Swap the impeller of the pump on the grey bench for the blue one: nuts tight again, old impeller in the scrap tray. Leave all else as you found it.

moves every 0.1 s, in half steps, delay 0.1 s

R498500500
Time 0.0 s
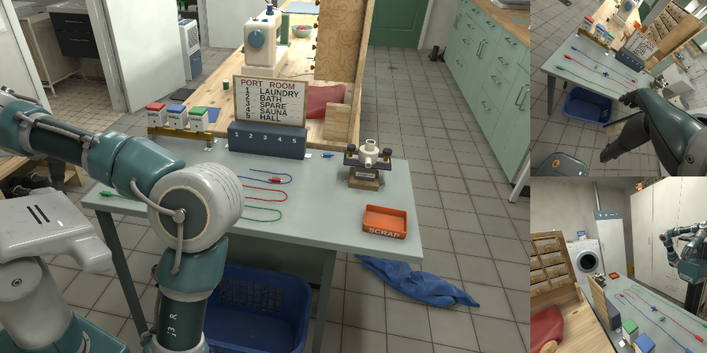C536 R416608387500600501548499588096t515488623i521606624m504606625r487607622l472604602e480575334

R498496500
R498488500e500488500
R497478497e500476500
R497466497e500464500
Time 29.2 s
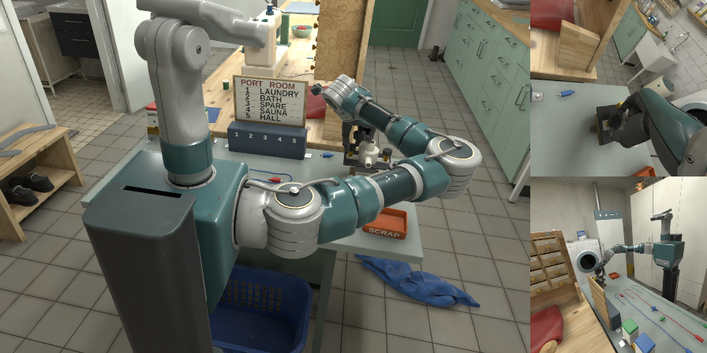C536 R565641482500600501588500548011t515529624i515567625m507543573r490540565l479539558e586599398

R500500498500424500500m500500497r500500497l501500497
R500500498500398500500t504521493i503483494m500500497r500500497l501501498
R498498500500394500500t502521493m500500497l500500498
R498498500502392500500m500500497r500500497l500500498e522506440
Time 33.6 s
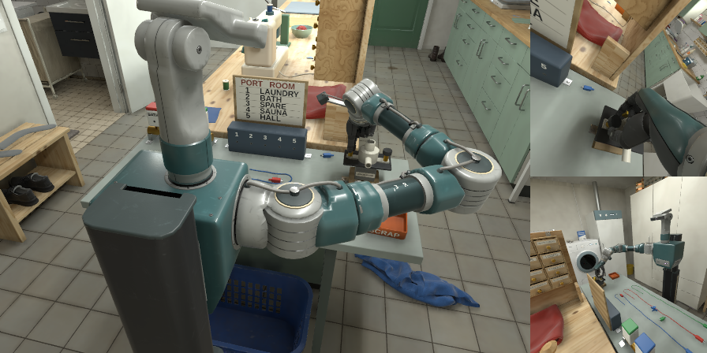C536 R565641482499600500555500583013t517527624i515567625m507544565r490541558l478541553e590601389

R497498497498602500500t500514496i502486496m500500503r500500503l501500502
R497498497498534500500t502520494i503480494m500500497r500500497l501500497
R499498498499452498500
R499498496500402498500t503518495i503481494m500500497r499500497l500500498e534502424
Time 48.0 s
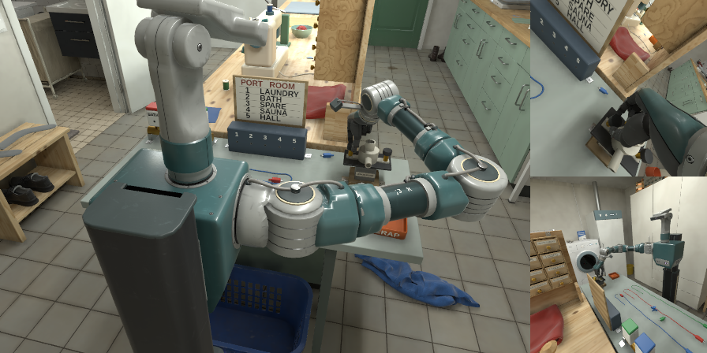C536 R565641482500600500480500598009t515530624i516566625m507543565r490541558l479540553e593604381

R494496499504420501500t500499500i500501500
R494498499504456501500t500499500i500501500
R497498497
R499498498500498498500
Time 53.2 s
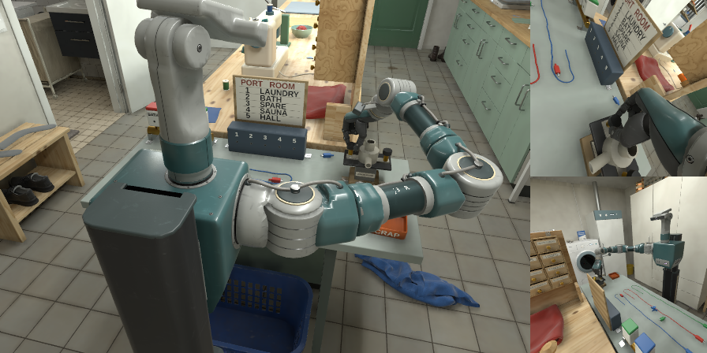C536 R565640483500600501442500581010t516530624i515565625m506545562r489543556l478542551e592603384

hold
R497498497500500500500
Rt502519494
hold
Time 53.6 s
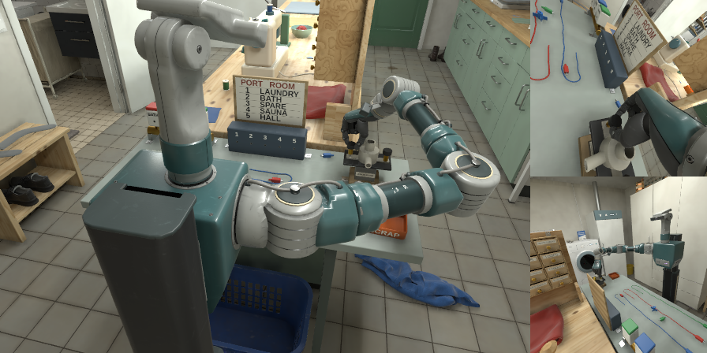C536 R565640482500600501440499580010t515530624i515565625m506545562r489543556l478542551e592604384

R497484497t502518495i503483495
R497468497t502517495i503484495
R485470501500506500500t501517495
R474490504498512500500t501516495i502484495
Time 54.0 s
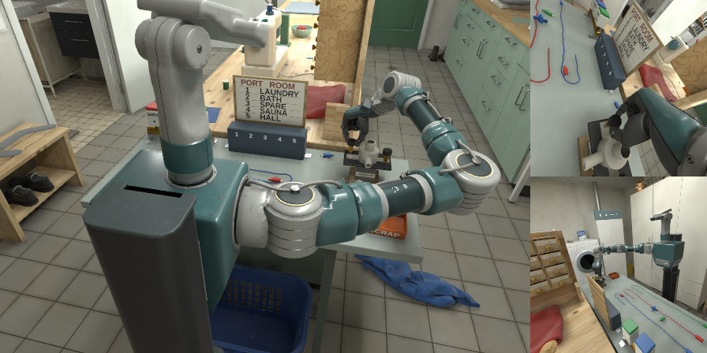C536 R564636482500600501441499581010t515530624i516566625m506545562r489543556l478542551e592602384

R457514508498520500500
R446534512500528500500
R440550510500534500500
R440558510500536500500
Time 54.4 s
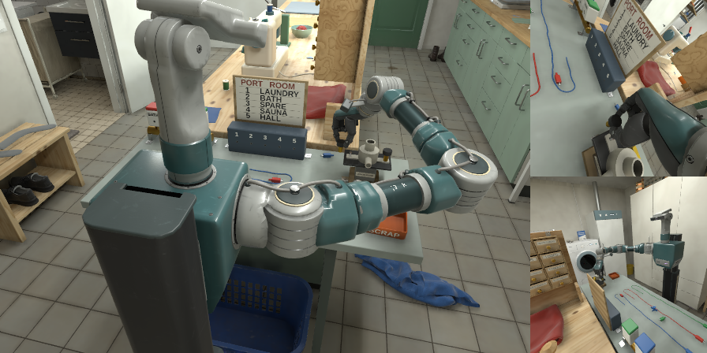C536 R555642485500600500456500590010t515530624i515566625m506545562r489543556l478542551e591603386

R442564511500536500500
R446566512500536500500
R459564509500532500500e491512522
R472558506500528500500
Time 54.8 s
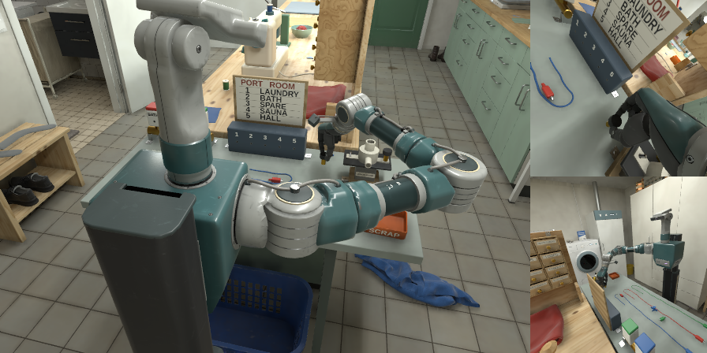C536 R544655487500600500479500598010t515530624i515566625m506545562r489543556l478542551e589606390

R485546501500518500500
R492534498500510500500
R498522500
R498516500
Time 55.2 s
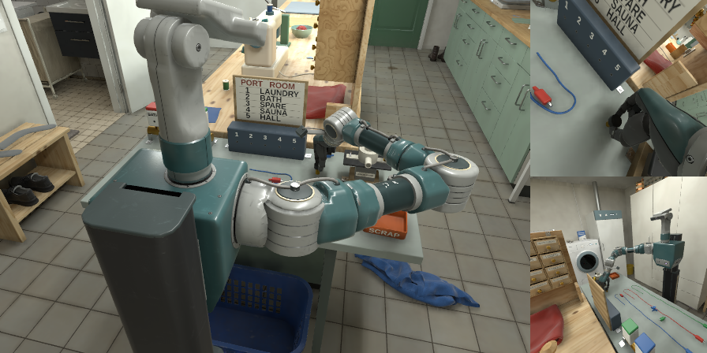C536 R542663487499600500488500599010t515530624i515566625m506545562r489543556l478542551e589609392

R498510500
hold
R499502498
hold
Rt501513496i502487496
Rt500505499i501495499
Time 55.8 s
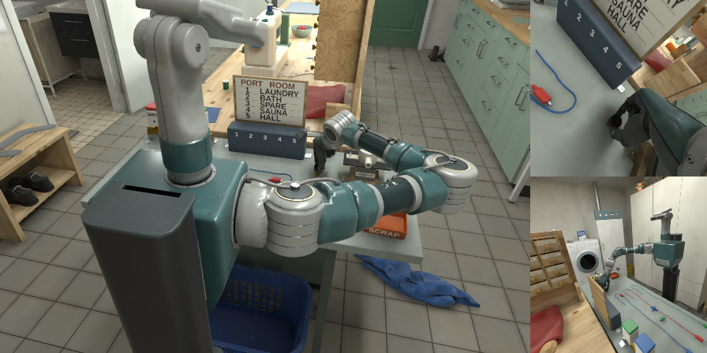C536 R542664488499600501488499599011t515530624i515566625m506545562r489543556l478542551e588609392

Rt500499500i500501500
Rt500499500i500501500
Rt500499500i500502500
Rt500498500i500502500
Rt500499500i500501500
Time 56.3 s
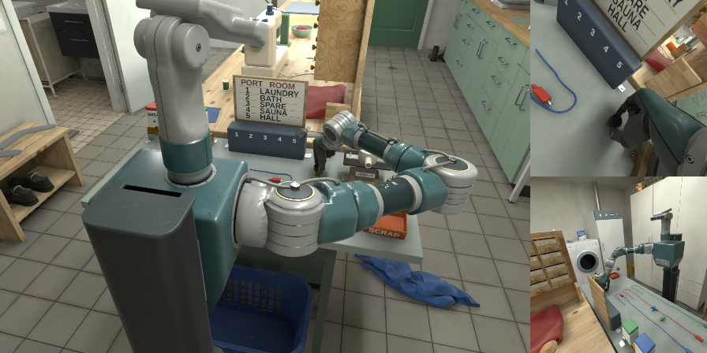C536 R543665487499600500488500599015t514527624i515569625m506545562r489543556l478542551e588609392

R499482498t500494500i500504500m500499503r500499502l500499502
R499462498i500503500m500498507r501497504l500499503
R499448498500506498500m500499508r500498506l501498506
R499448496500516500500m500499507r500499504l501499504
R505444495500526500500m500500505l500500502
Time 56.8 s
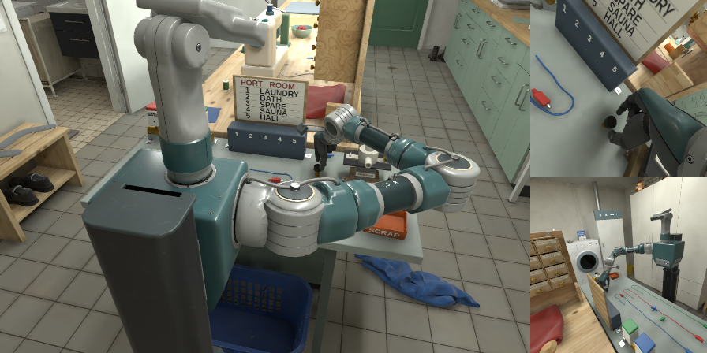C536 R543657487500600501491500600020t514522624i515572625m506543570r490540561l478540555e589607392

R516436493500532500500m500500502r500500502l500500502
R527432490500536500500m500501502e503470497
R536434488500538500500r500500502
R546440486500538500500r500500502l500500501
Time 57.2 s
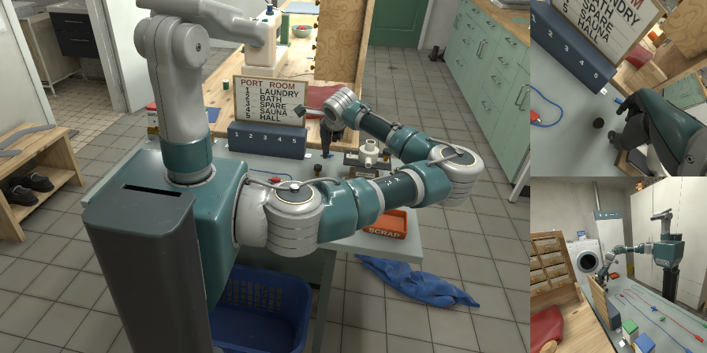C536 R547645486500600501514499599021t514522624i515572625m506543573r490540564l478540558e589601391

R553448486500536500500r500500502
R559454485498538500500l501500501
R561460484498538500500
R564466482500538500500l501499501
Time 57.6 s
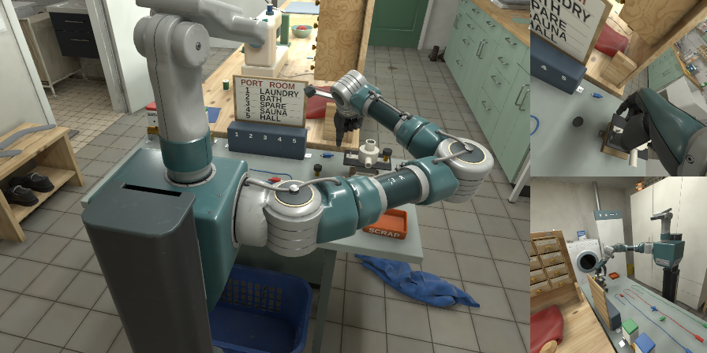C536 R559635483499600500540500592021t514522624i515572625m506544574r490540566l478540559e590598388

R568472481500536500500
R570480482500536500500
R570486482499536498500e503488486
R570496482499538498500
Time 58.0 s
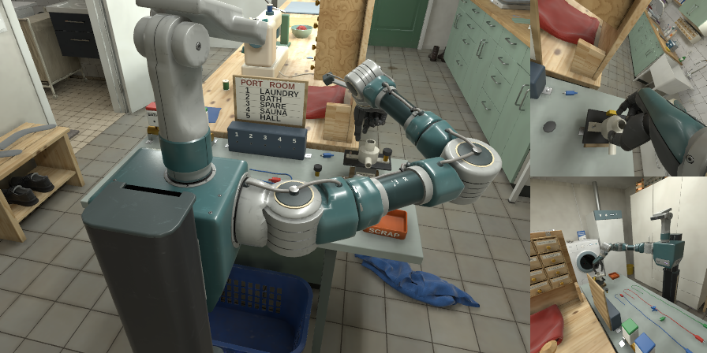C536 R574630480499600501562500578021t514522624i515572625m506544574r490540566l479539560e591597384

R570506482500538500500
R559522483500536500500
R546536486500532500500
R527542492500524498500
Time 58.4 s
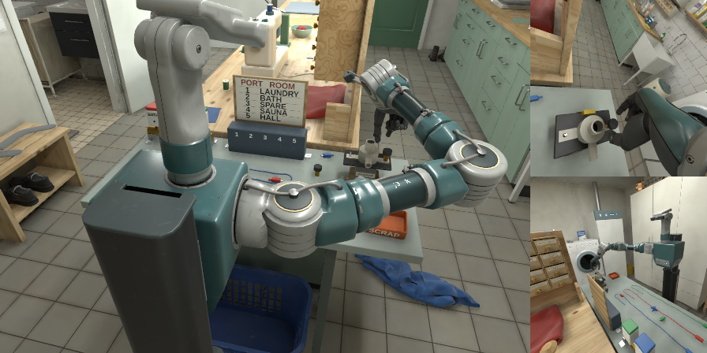C536 R588632477500600501581500559021t514522624i515572625m506544574r490540566l479539560e592598383

R511540496500514498500
R500532498
R496524499
R497514497500500500500
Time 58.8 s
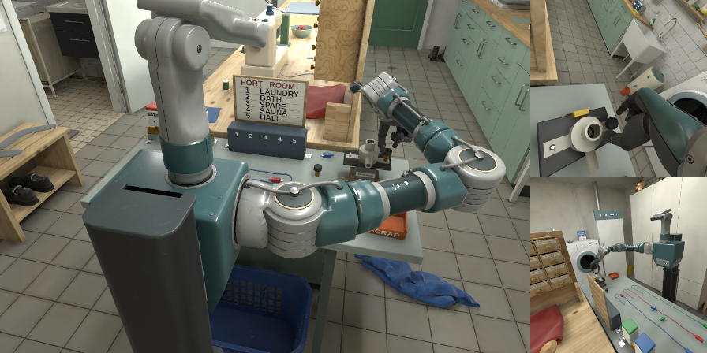C536 R590639477500600501585500552021t514522624i515572625m506544574r490540566l479539560e592600383

hold
hold
hold
R496496501t501504500i500497500
Ri500496500
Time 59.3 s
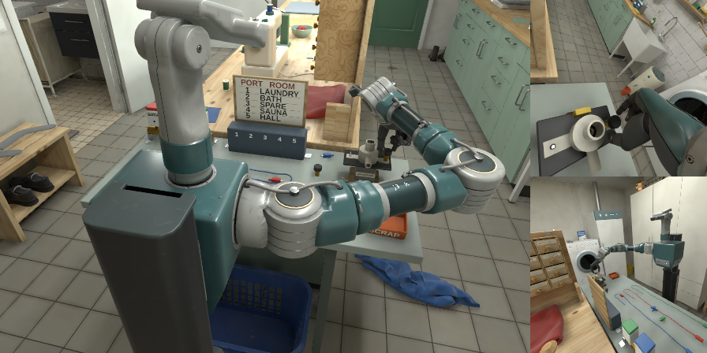C536 R590641477500600501585500552020t515522624i515572625m506544574r490540566l479539560e592600383

Rt501504500
R496498499500494500500t500503500i500496500
R496498499500464500500t500503500i500496500
R499498498500430500500t500503500
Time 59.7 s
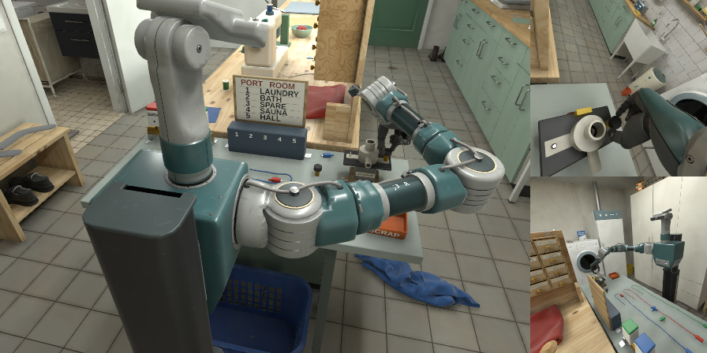C536 R590641477500600500580500560013t515527624i515567625m506544574r490540566l479539560e593601381

R501498496500410498500t500505499i500495499e512500439
R499498498502404499500t501516495i502484495m500500497r500500497l500500498
R496496499502404500500t502526490i504474490
R498496500502404500500t502527489i505472488m500500497r500500497l501500497
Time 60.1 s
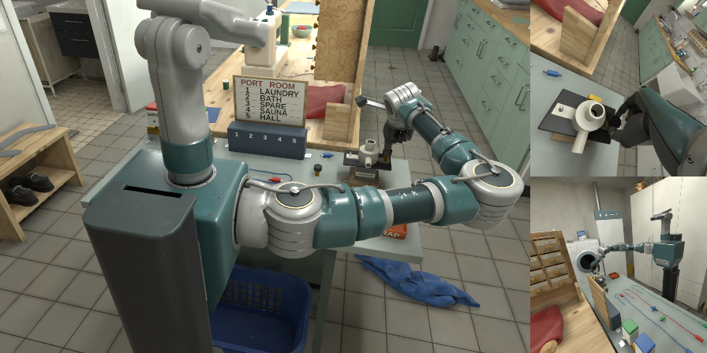C536 R590641476500600499528501596010t516530623i515565625m507544572r490540564l479539558e595601371

R498496500504404501500t502528489i505471488m500500497r500500497
R496496499504404499500m500500497l501501497
R494496501502404499500m500500497r500500497
R494496501502410499500t506528489m500500497r500500497l500500498
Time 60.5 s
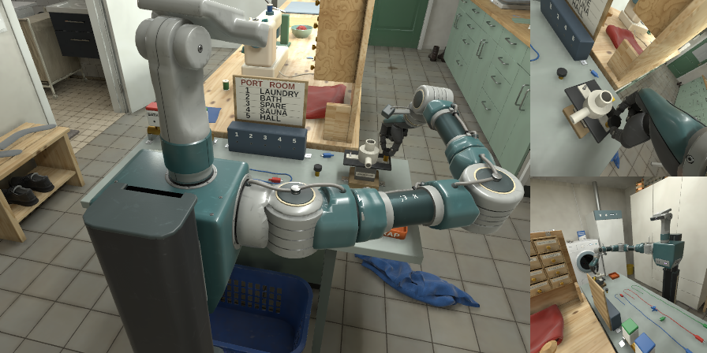C536 R590641477500600500462500593009t513530623i520564625m507544568r490540561l479540555e594603374

R494496499502440500500m500500497l500500498e492498541
Ri500473488m500500497r500501497l500500498
Rt507527489i500475489m500500497l500501498
Rt507526490i499476490m500501498
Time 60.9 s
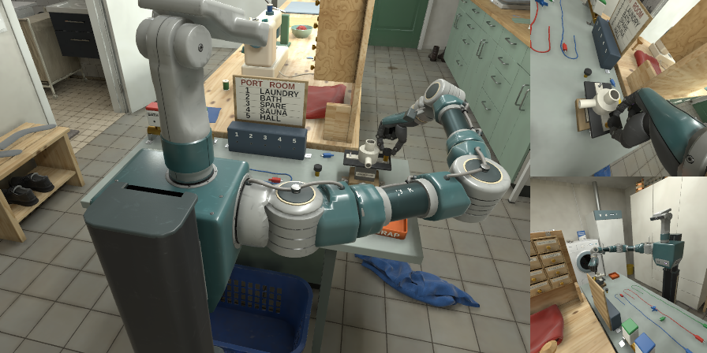C536 R591641477500600501440499580009t513530624i521564625m507544564r490540557l479540552e593603379

R494496499500500500500t506520494i498480492
Rt502507498i501493498m500500501
Rt498500500i505500500r500500501l500499501
R497498497t497500499i503501500
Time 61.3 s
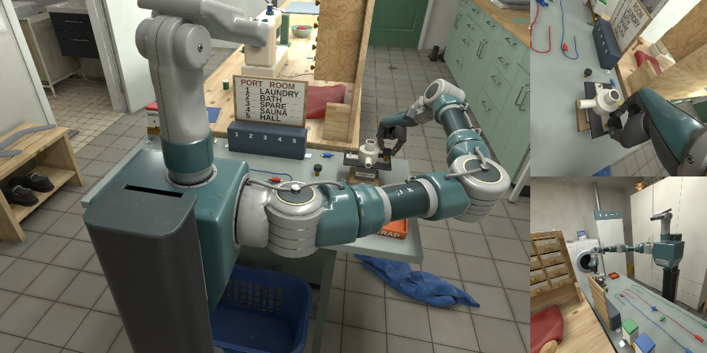C536 R590641477500600501439499580011t515528624i517564625m507544564r490541557l478541552e593603379

R497498497t498500499i501502500
Ri501502500
R499498498500506500500t500501500i502501500
R499500498498540500500i502499500
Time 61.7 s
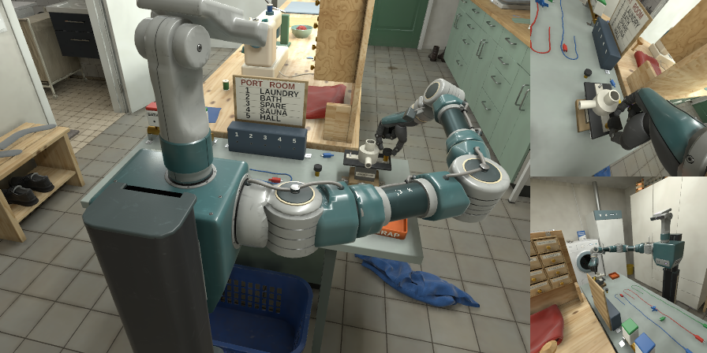C536 R590641477500600501441499580014t513526624i520566625m507544564r490541558l478540553e593603379

R499500498498576500500
R497498497498594500500i500498500
R497498497500596500500
R498500500500596500500i499498500
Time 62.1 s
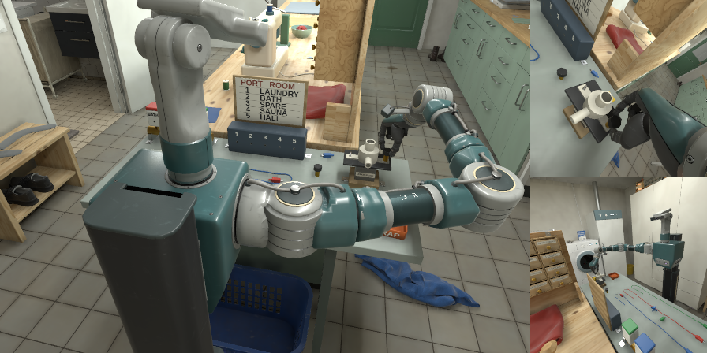C536 R590641477500600500495500600013t513527624i521565625m507544564r490541558l478540553e595602371

R498500500500596500500
R498500500500598500500i499498500
R496498499500602500500e491492547
R499498498500604500500t502500501i494502500m500499510r500500508l501499507
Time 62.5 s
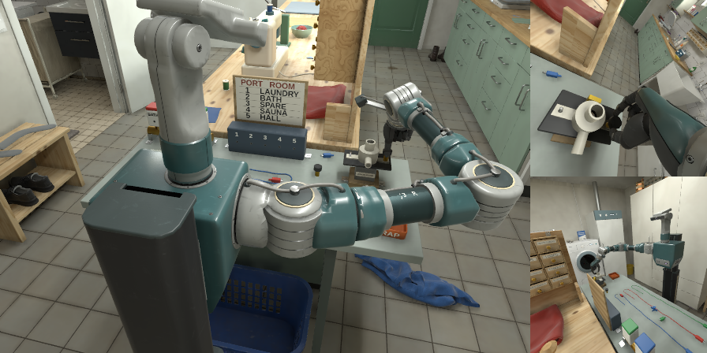C536 R590641477500600501559500580013t513527624i521565626m507544564r490541558l478540553e594601375

R497498497498606500500t503508499i496495498m500499509r500500507l501500506
R497498497498560500500t503516496i498486495m500500503r500501503l500501502
R496498499500480500500t503520493i502481493m500500497r500500497l501500497e504496484
R499498498500416500500r500500497l501500497
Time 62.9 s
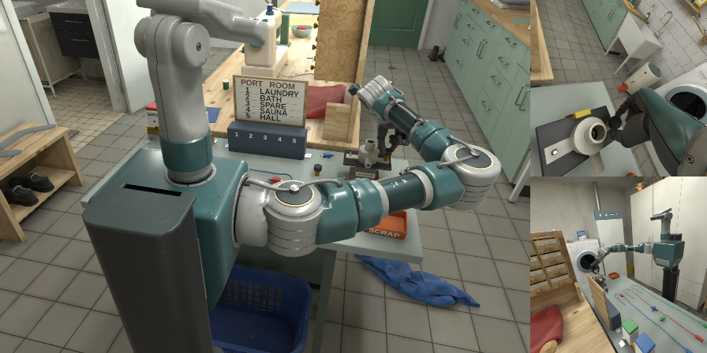C536 R590641477500600500588500548010t514529624i516565625m507543571r490541564l479540557e592600384

R499498498502392500500t503520494i503480494m500500497r500500497l501501498
R498498500502392500500t500519494i503480493m500500497r500500497l500501498
R498496500502398500500m500500497l500500498
R498496500502404500500t499519494m500500497r499501497l500500498
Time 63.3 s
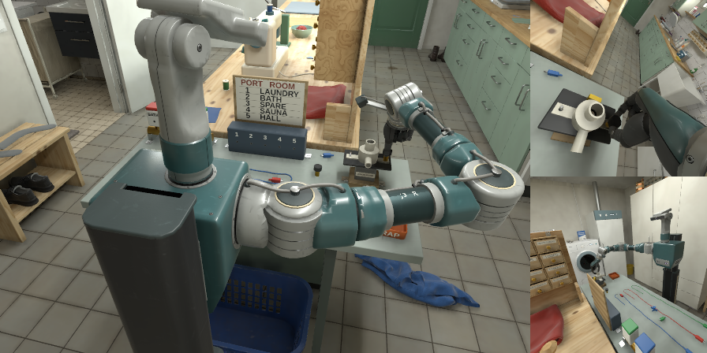C536 R590641476500600500534500594009t516530624i516565625m507543567r491541560l479540554e595601372

R498496500502406500500
R496496499504406501500t500517495i502482494m500501498
R496496499504404501500t500508498i501492498m500501500r500499500e494504542
R496496499502400500500t501500500i500501500m500500501r501499501l500500501
